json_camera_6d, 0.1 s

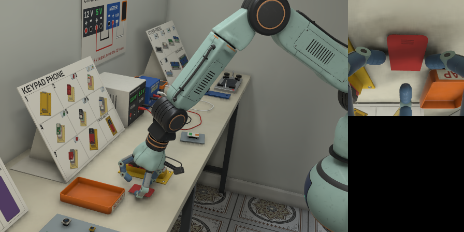R -108 201 1179, -38 82 43, -69 5 -72, 52, tips 0 -39 140, 30 20 136, -24 13 130. Base. Camera 654, 9 -92 -38
{"arm": {"position": [-0.108, 0.201, 1.179], "rotation": [0.615, 0.573, -0.542, -0.689, 0.054, -0.723], "gripper": 0.052, "thumb": [0.000, -0.039, 0.140], "index": [0.030, 0.020, 0.136], "middle": [-0.024, 0.013, 0.130]}, "base": [0.000, 0.000, 0.000]}

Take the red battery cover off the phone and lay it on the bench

{"arm": {"position": [-0.107, 0.196, 1.178], "rotation": [0.615, 0.573, -0.542, -0.688, 0.053, -0.723], "gripper": 0.054, "thumb": [0.000, -0.041, 0.139], "index": [0.030, 0.020, 0.136], "middle": [-0.025, 0.014, 0.130]}, "base": [0.000, 0.000, 0.000]}
